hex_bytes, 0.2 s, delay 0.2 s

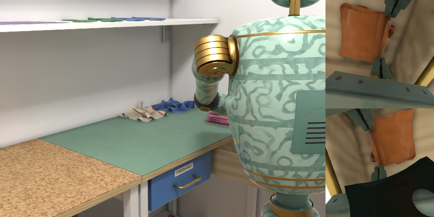R 521 600 1494, -8 97 -25, -76 10 64, 2. L 449 600 1404, 8 99 -8, 76 -11 -64, 4. Base. Camera 1312, 0 24 97, 100 0 0

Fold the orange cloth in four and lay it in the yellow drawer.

81F8367567C28007F2FFE8037D6762843804801F0E800800800
